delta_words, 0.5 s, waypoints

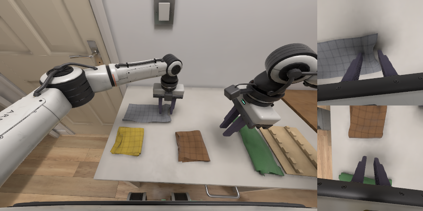R 254 358 199, 0 100 0, 3 0 100, 22. L 38 441 355, -2 100 0, 100 2 -4, 46. Base. Head 0 48. Camera 1260, 0 74 67, 100 0 0

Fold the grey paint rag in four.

R right 0 L right 10 up 3 tipaway 0
